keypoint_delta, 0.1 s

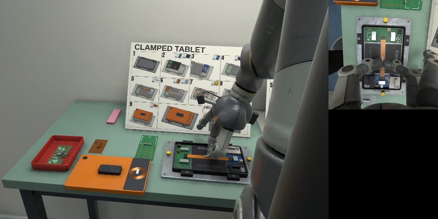R 139 434 602, -32 95 3, 11 1 99, 0, tips 0 -13 157, 30 110 168, 0 7 159, -30 110 168. Base. Camera 476, 1 46 89, 100 -2 0

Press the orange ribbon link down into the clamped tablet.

R500500500500500496501500505t500501499i500499500m500498500r500499500 B500500500
